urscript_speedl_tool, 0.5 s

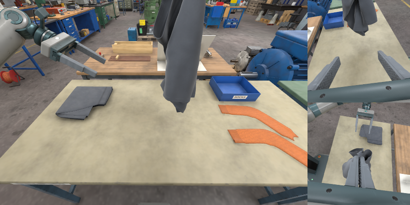R 131 -115 442, -61 79 0, 1 0 100, 3. L -230 233 466, 82 57 -1, -1 0 -100, 102. Base. Head 0 43. Camera 569, 0 69 73, 100 0 0

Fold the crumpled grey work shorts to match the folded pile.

speedl(in_tool([-0.001, -0.001, -0.001, 0.00, 0.00, 0.00]), a=5) # right
rq_move(255) # right
speedl(in_tool([0.004, 0.004, 0.000, 0.00, 0.00, 0.00]), a=5) # left
rq_move(52) # left
set_base([0.000, 0.000, 0.000])
set_head([0.00, 0.00])
